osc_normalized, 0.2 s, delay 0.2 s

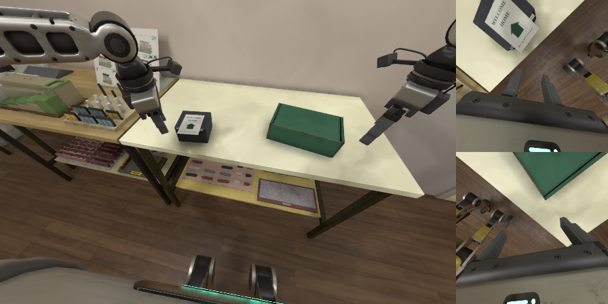R 465 -320 181, -1 8 -100, 74 -67 -6, 109. L 437 246 162, 15 -1 -99, -87 -48 -12, 40. Base. Head 8 49. Camera 117 11 436, 65 9 -75, 14 -99 0

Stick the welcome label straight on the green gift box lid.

[0.000, 0.000, 0.000, 0.000, 0.000, 0.000, -0.99, 0.035, -0.052, -0.063, 0.084, -0.278, -0.143, 0.35, 0.000, 0.000, 0.000, 0.000, 0.000]
